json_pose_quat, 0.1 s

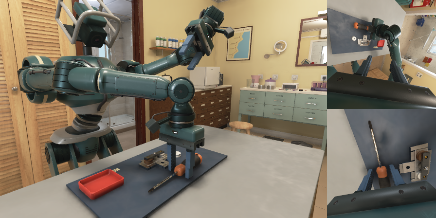R 616 -60 25, 0 0 -100, -100 -1 0, 45. L 539 69 315, 1 -71 -71, -1 -71 71, 52. Base. Camera 905 -434 279, -67 72 -19, 73 68 0
{"right": {"position": [0.616, -0.060, 0.025], "rotation": [0.001, 0.710, -0.704, -0.001], "gripper": 0.045}, "left": {"position": [0.539, 0.069, 0.315], "rotation": [0.383, 0.924, -0.002, 0.006], "gripper": 0.052}, "base": [0.000, 0.000, 0.000]}

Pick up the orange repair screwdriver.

{"right": {"gripper": 0.005}}
